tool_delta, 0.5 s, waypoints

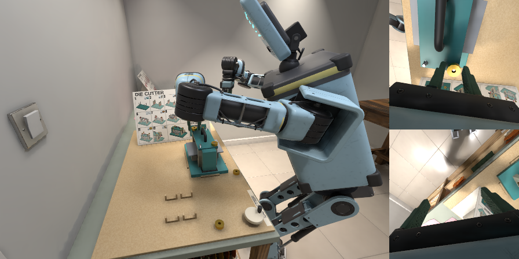R 182 317 1021, 0 100 0, -36 0 -93, 110. L -13 376 800, 1 100 -1, -100 1 -9, 35. Base. Camera 1359, -1 43 90, 100 3 0

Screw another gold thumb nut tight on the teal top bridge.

R500500501500500500500 L500501500500499365500 B500500500
